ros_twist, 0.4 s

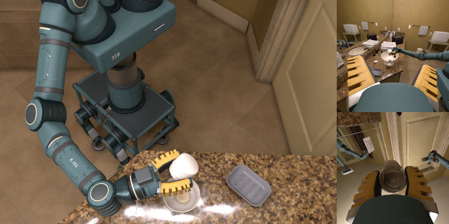R 656 -302 208, 46 87 17, -88 47 1, 49. L 541 193 470, 18 -98 -7, -98 -18 -11, 87. Camera 834 -550 890, -39 42 -82, 72 70 2

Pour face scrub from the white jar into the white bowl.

right_twist: {linear: {x: -0.002, y: 0.000, z: 0.523}, angular: {x: 0.00, y: 0.00, z: 0.00}}
right_gripper: {position: 0.040}
left_twist: {linear: {x: 0.000, y: 0.000, z: 0.000}, angular: {x: 0.00, y: 0.00, z: 0.00}}
left_gripper: {position: 0.087}
